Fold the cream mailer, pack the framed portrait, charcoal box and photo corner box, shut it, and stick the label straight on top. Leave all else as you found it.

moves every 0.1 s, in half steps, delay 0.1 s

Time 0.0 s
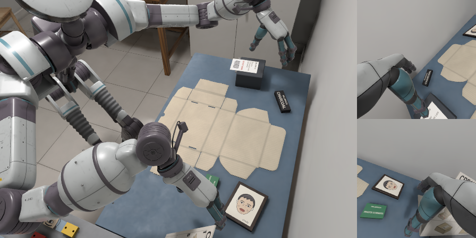C550 R495688326500600500574500433119t521486652i530630654m506630655e369675320 L570673464500600500426500567119t521513652i530370654m506370654e517688565

hold
R500494500 L500496500
R500484500e495472497 L500484500e499480506
R500468500e490448497 L499468502e497460510
R498452499e489432498 L499452502e497446510
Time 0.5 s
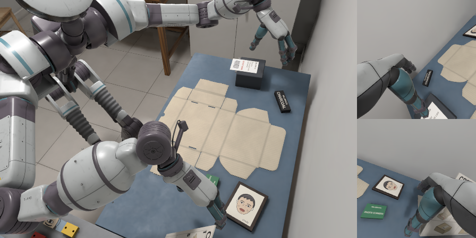C550 R495686326500600500574500433119t521486652i530630654m506630655e369673320 L571671464500600500426500567119t521513652i530370654m506370654e517687566

R499444502e493432500 L497446501e499444506
R500440500e495432501 L500442500498500499500e501444503
R500446500498500499500e495438501 L502448501e499448502
R500456500e494444503 L500456500e499452502
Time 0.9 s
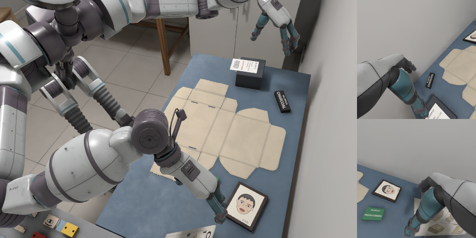C550 R494674326500600500574500433119t521486652i530630654m506630655e367659320 L570659465501600499426501567119t521513652i530370654m506370654e517676567

R500458500e494448503 L500458500e499454502
R500456500e496448502 L500454500e500454500
R500460500e496452502 L500458500e500456500
R500462500e496454502 L500462500e497460501
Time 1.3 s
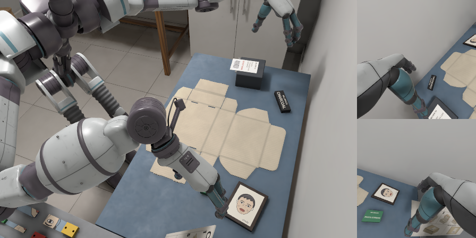C550 R494665326501600499574499433119t521486652i530630654m506630655e366648321 L570650465501600499426501567119t521513652i530370654m506370654e517666567

R500460500e495452504 L500460500e497458501
R500456500e495448504 L500456500e497454501
R500454500e495444504 L500454500e498452499
R500456500e495444504 L500458500e497452501
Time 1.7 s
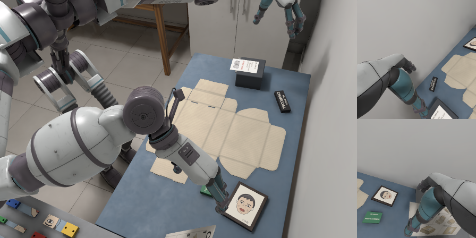C550 R495657326501600499574499433119t521486652i530630654m506630655e366638321 L570642465501600499426501567119t521513652i530370654m506370654e517657567

R500466500e492448505 L501466498e495454504
R500482500502500501500e492458505 L501480498502500501500e493462508
R500498500e498478503 L500496500
R501504498
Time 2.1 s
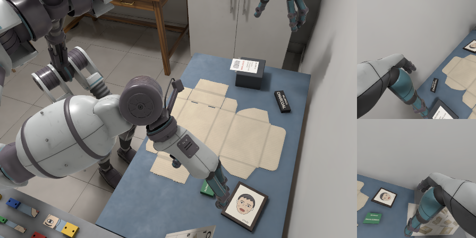C550 R494651326500600499574500433119t521486652i530630654m506630655e365627322 L570636464500600500426501567119t521513652i530370654m506370654e516648568

hold
hold
L500496500
hold
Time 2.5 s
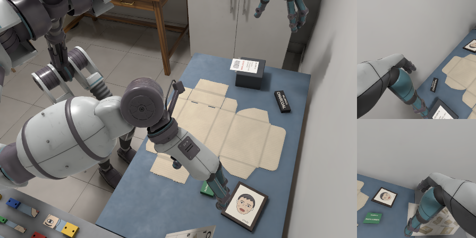C550 R495652326500600500574500433119t521486652i530630654m506630655e364627322 L570637464500600500426500567119t521513652i530370654m506370654e515648568

Lm500501500
Li497500500m500518500
Li494500500m500549485
Li493500499m502565457
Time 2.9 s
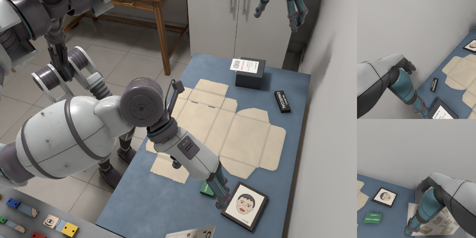C550 R495651326500600500574500433119t521486652i530630654m506630655e364627322 L570636464500600500426500567116t521514652i528371654m506383654e515648568

Lm503551444
Lm503523458
Li499500500
Lm500501494
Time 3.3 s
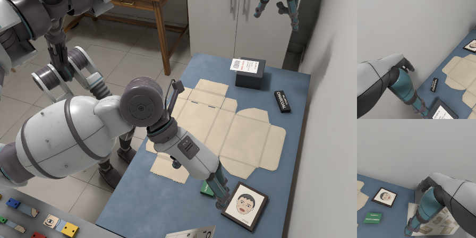C550 R495651326500600500574500433119t521486652i530630654m506630655e364627322 L570636464500600500426501567085t521514652i522370653m509445596e515648568

hold
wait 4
L497502494i500503501
L480514463t500496501i500510502
L462530426t500493502i500513502
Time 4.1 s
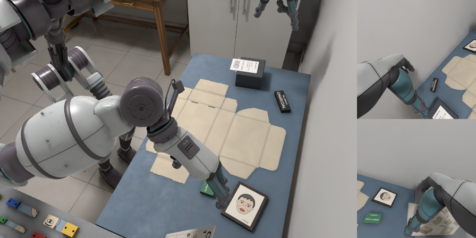C550 R495651326500600500574500433119t521486652i530630654m506630655e364627322 L570636464500600500426501567085t521514652i522371653m509446593e516648568

L449540402t500491501i500513501
L449540398t500490501i500511500
L448540399t500489500i500510500
L449540402t500490500i500510496
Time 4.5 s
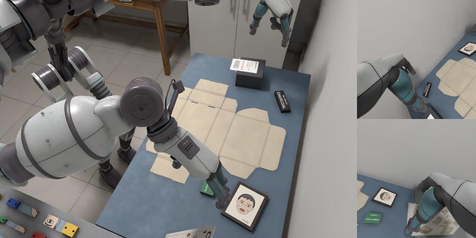C550 R495651325500600500574500433119t521486652i530630654m506630655e364627322 L562643447500600500426500567066t522503654i522388655m509446593e518654555

L448538404t500491500i501510490
L449538402t500492499i502509485
L449540402t500491495i502508485
L449540402t501491489i501503492
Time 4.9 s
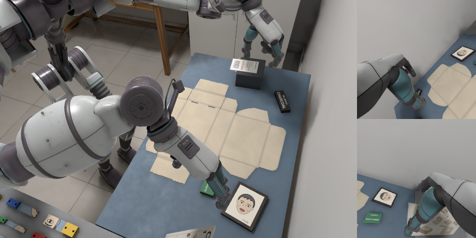C550 R495651326500600500574500433119t521486652i530630654m506630655e365627322 L551651427500600500426500567046t522491654i523403644m509446593e520661539

L449540402t502491484i501504496
L449540402t502491485
L449540402t501496491i500502499
L449540402t500496496
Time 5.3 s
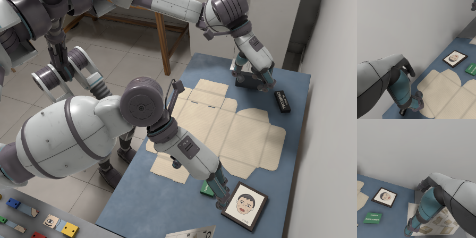C550 R495651326500600500574500433119t521486652i530630654m506630655e365627322 L541660407500600500426500567030t524478637i525409635m509446593e519667521

L449540402t499500502i500502499m500500499e485518419
L449538402t500501500i500500501m499500500
L449538405499502497500t500501500i500501500m500500501
L451538410t501497498i501503499m500500499
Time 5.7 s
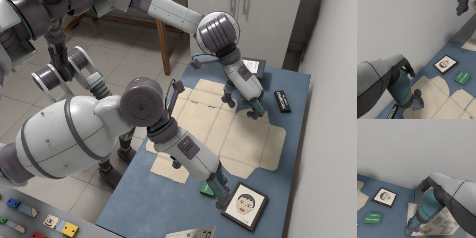C550 R495651326500600500574500433119t521486652i530630654m506630655e364627322 L531668387500600500426500567027t524476635i525411635m508446593e516671504

L469524442t500499499i500499500m501500500
L488508477t500499499
hold
hold
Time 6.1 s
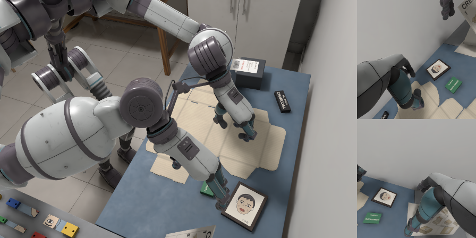C550 R494651325500600500574500433119t521486652i530630654m506630655e364627322 L524673374501600501426500568026t524475633i525410635m509446593e513674493

hold
hold
L499500497
L499500497
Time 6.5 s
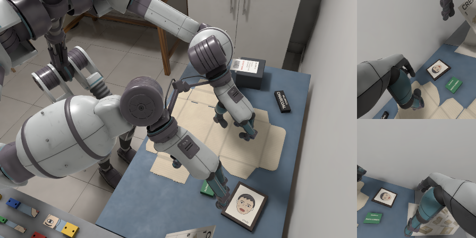C550 R495651326500600500574500433119t521486652i530630654m506630655e364627322 L524673375501600500426500568026t524474633i525410635m509446593e513674493

hold
hold
hold
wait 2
R501502503503500499500
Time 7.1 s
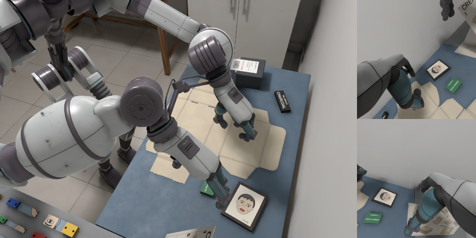C550 R495651326500600500574500433119t521486652i530630654m506630655e364627322 L524673374501600500426500568026t524474633i525410635m509446593e513674493

R502504508506500497500
R505508515510500494500e494504499
R506510522514500492500e491506499
R507512527519500491500e487510499
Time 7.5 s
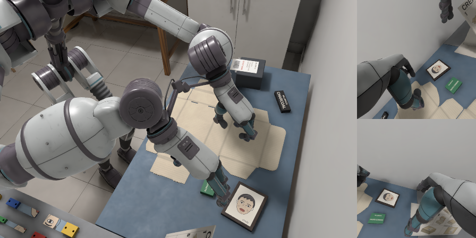C550 R495652328503600505574501433119t521486652i530630654m506630655e364628322 L524673375501600500426500568026t524474633i525410635m509446593e513674493

R508512533526500487500e482512499
R509514540531500486500e482516499
R510510546535502484500e479520499
R512508551541504482500e479520499
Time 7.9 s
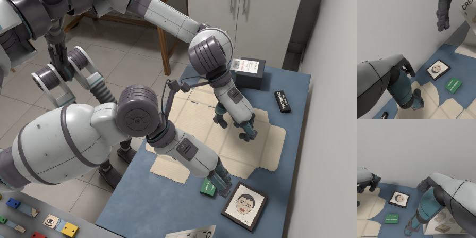C550 R497655336511597523574507434119t521486652i530630654m506630655e361630322 L524673374501600500426500568026t524474633i525410635m509446593e513674493

R511504555546506481500e477522500
R509496559551506481500e472522500
R508486558556508480500e469524501
R506480557562510478500e467526501
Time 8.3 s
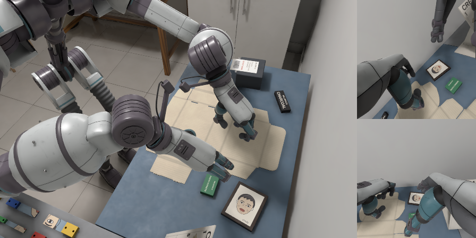C550 R500654349524582551574519435119t521486652i530630654m506630655e357634322 L524673374501600500426500568026t524474633i525410635m509446593e513674493

R504470551568514480500e464528502
R503460546572516480500e461528503
R501450538577518480500e460528504
R497442524581522481500e457526505
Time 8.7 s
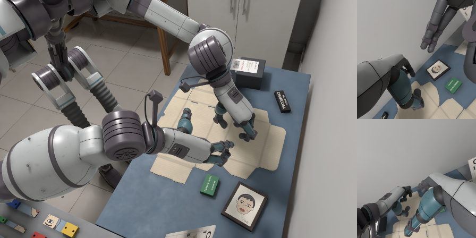C550 R502646360539547579571539442119t521486652i530630654m506630655e350639322 L524673374500600500426500568026t524474633i525410635m509446593e513674493

R495434509586524484500e456528507
R494426494590524486500e459528506
R495420485593522485500e465526507
R495420474594522486500e468524507
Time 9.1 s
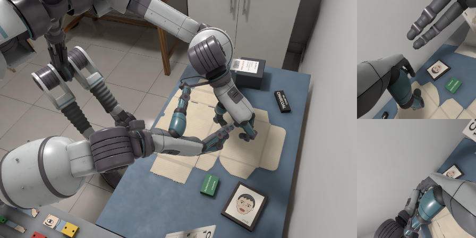C550 R502630362555492583569561461119t521486652i530630654m506630655e341644323 L524673374501600500426500568026t524474633i525410635m509446593e513674493

R493422456595524489500e470522508
R490432438597524493500e470522508
R486444425599524494500e470522508
R485458415601524495500e474522508
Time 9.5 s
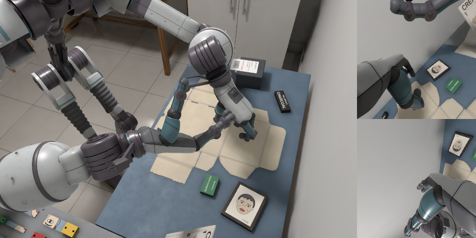C550 R501612351564442550569572495119t521486652i530630654m506630655e335648325 L524673375501600500426500568026t524474633i525410635m509446593e513674493

R485474415601524495500e479520508
R486486417600522496500
R485508419598522500500
R485528424597520501500
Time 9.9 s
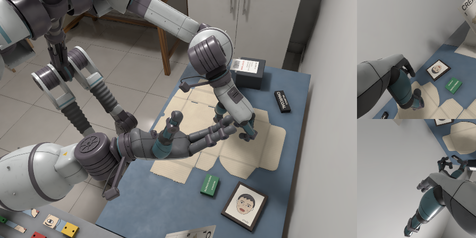C550 R498606331566425491573561532119t521486652i530630654m506630655e331651326 L524673374501600500426500568026t524474633i525410635m509446593e513674493

R487540436596518503500
R494546459592516506500e505512503
R500548484586514507500e515510502
R503552502583510509500e520512502
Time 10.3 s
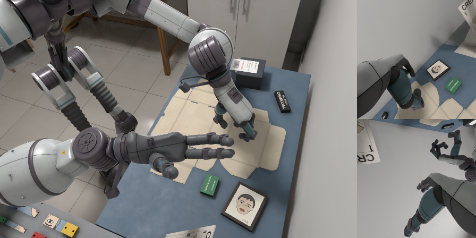C550 R496616318564451441576534555119t521486652i530630654m506630655e330654327 L524673374501600500426500568026t524474633i525410635m509446593e513674493

R504558516582508511500
R500566528580508515500
R497570540573508518500
R491570550569506520500e520508502
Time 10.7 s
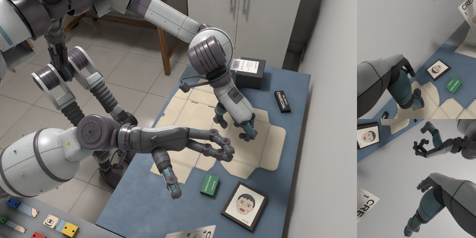C550 R496630320562497422578507562119t521486652i530630654m506630655e334656327 L524673374501600500426500568026t524474633i525410635m509446593e513674493

R488570560566504523500e521508503
R484568567562504525500e520508502
R479562571556504526500e520506502
R474558575554502527500e518506501
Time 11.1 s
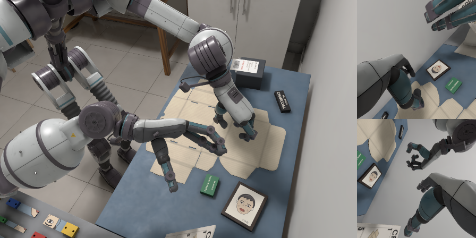C550 R493646333557541428580492559119t521486652i530630654m506630655e337658328 L524673374501600500426500568026t524474633i525410635m509446593e513674493

R471552576548500529500e515504502
R467546576544500528500e515504502
R464538572539500528500e515504502
R464534569536500526500
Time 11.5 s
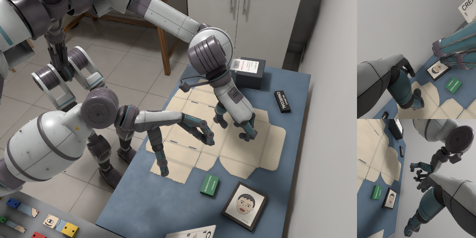C550 R486658350545571447582489556119t521486652i530630654m506630655e340659329 L524673374501600500426500568026t524474633i525410635m509446593e513674493

R465528563531500526500
R466522557526498522500
R468518551523498520500
R469514544519498518500e510506503
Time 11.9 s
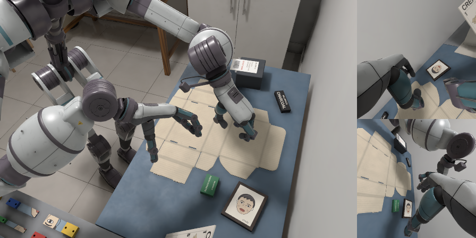C550 R478665363532587463583492554119t521486652i530630654m506630655e342660329 L524673374501600500426500568026t524474633i525410635m509446593e513674493

R473510538516498516500
R479508532512498514500
R484506523510500511500
R489504514507500509500
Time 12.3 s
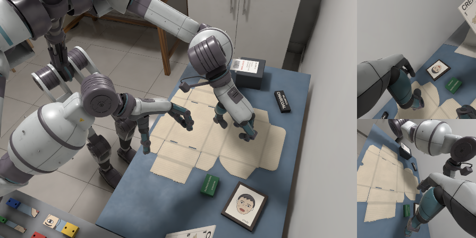C550 R472667371523593473584495555119t521486652i530630654m506630655e344661329 L524673374501600500426500568026t524474633i525410635m509446593e513674493

R493502508
hold
hold
hold
B497501505
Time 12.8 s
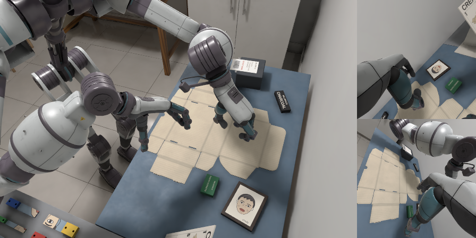C550 R471667373520595475584497555119t521486652i530630654m506630655e344661329 L524673374501600500426500568026t524474633i525410635m509446593e513674493

B488504519
B477507537
B466510554
B459512564
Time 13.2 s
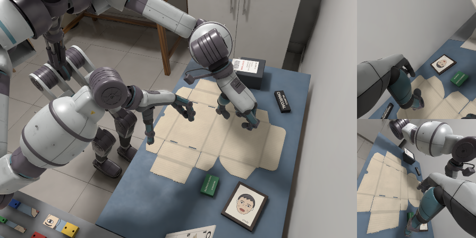C550 R476668384522595477580496560119t521486652i530630654m506630655e350661332 L529674390500600501422500563026t524474633i525409635m509446593e510674503

B456513569
B458512565
B464510556
B474507541
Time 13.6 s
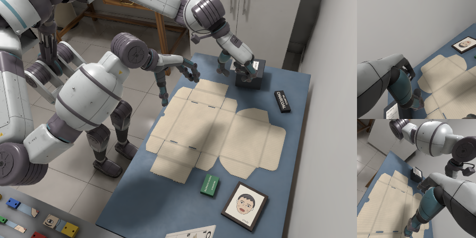C550 R483667424526595480567497574119t521486652i530630654m506630655e370661347 L534673439500600500412501547026t524474633i525409635m509446593e496674546

B486504523
hold
hold
hold
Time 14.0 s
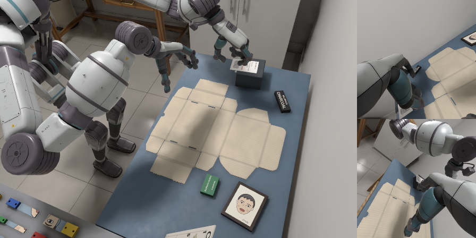C550 R484667435527594482563497578119t521486652i530630654m506630655e377660355 L534673453501600499409501542026t524474633i525409635m509446593e486674563

hold
hold
hold
hold
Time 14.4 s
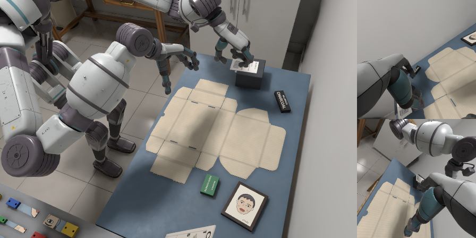C550 R484667435527595482563497578119t521486652i530630654m506630655e377661354 L534673453501600500409500542026t524474633i525409635m509446593e487674562

hold
R501544498t500502501i500498501m500498500 L527526479502500504500
R500586500t500505501i500495501m500494500 L551548461503500506500
R500614500t500508501i500492501m500491500 L566564448504500509500
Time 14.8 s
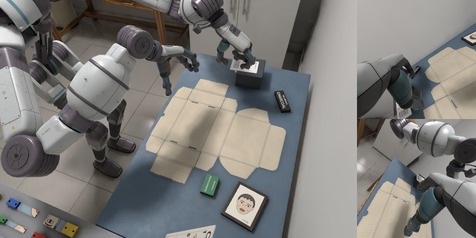C550 R484672435527595482563497578119t522488652i530628654m506629654e376661355 L537676450499600501409499542026t524474633i525409635m509446593e487674561

R501610498t500509501i500491500m500490500 L567564446504500509500
R500610500t500510500i500491500m500490500 L566564448504500509500
R499606502t500510500i500490500m500490500 L565564450503498506500
R499594502t500511500i500490500m500490500 L566560448503498506500e504482438
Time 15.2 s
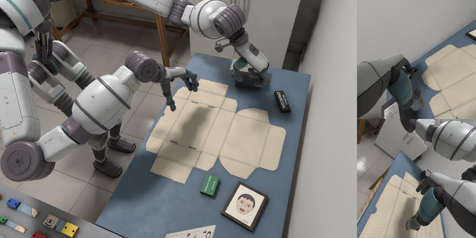C550 R485695435527595482563497578095t522500653i530616655m506616654e369671357 L550689440491600504410490542026t524474633i525409635m509446593e488673549

R497580501t500503500i500499500m500499500 L566564448503500506500
R498564499t500514500i500493500m500496500 L565566453503500506500
R500552500t500501500i500498500 L558568457503500506500
R499538502t500502500i500496500m500495500 L541562471
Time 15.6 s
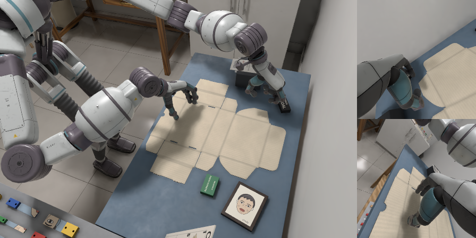C550 R484710434527595482563497578076t522512654i530607655m506609654e364678360 L562702430485599507410483541026t524474633i525409635m509446593e488669535

R499526502t500507500i500495500m500496500 L522558483
R500514500t501519498i500488499m500494499 L509556496
Rt500501500i500499500m500499500 L503552499
R500506500502500501500t501492500i500503500m500502500 L500536500
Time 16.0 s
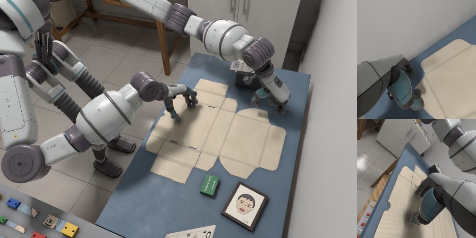C550 R484714435528594482563496578060t521521653i529601654m506603654e362680361 L566714427484598508411482541026t524474633i525409635m509446593e487669527

Rt500486500i501506500 L501516498
Rt501488500i501506500m500501500
Rt502491500
Rt502494500
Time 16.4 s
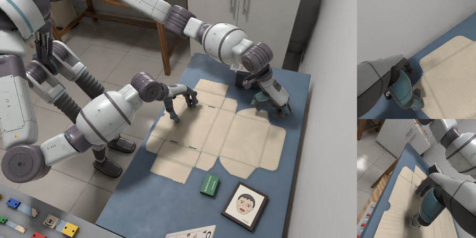C550 R484715435527595483563496578076t520509653i530605655m506606654e362680361 L566717427484598507411483541026t524474633i525409635m509446593e486671527

Rt502496500
Rt502498500
Rt501503500i500499500m500499500 L502500501
Rt501509500i500496500m500498500
Rt501513500i500493500m500497500
Rt501512500i500492500m500497500
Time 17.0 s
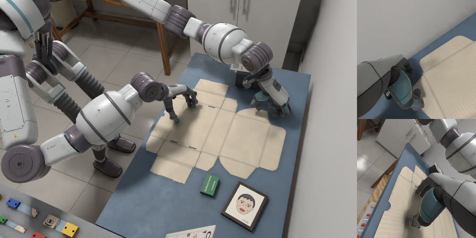C550 R484715435527595483563496578074t520510653i530605655m506604654e362680361 L567717427484598507410483541026t524474633i525409635m509446593e486671527

Rt501507500i500496500m500499500
Rt501501500i500499500m500501500
R501510498t501498500i500501500m500502500
R501514498t501497500
R501520498t501497500i500502500
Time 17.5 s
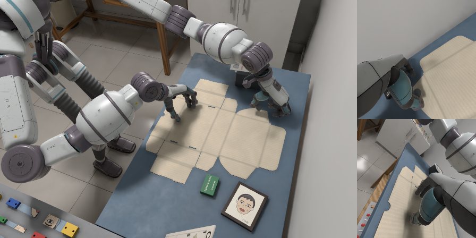C550 R484715435527595483563496578066t520516653i529602654m506604654e362680361 L567717427484599507410483541026t524474633i525409635m509446593e486671527

R501526498t501496500m500501500
R499532497i501503500 L503504499
R500538496
R500538496
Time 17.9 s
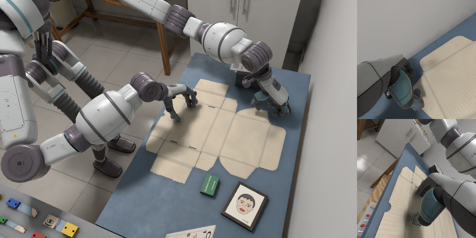C550 R484715435528594483563496578067t518516652i528601654m506605654e362680361 L566716428485599507410483541026t524474633i525409635m509446593e486671527

Rt503496501
R503538495
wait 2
Ri502504501 L504504498
R501542494 L504508498
R501546494 L501514498
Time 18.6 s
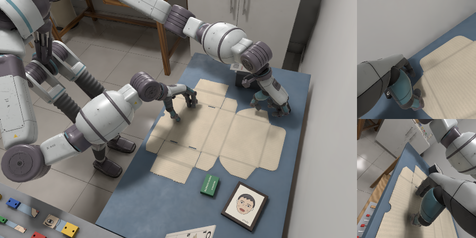C550 R484715435528594482563496577067t518515652i528601654m506605654e362680361 L566716428485599507410483541026t524474633i525409635m509446593e486671527

L501518498
L501518498
L503518499
L503518499
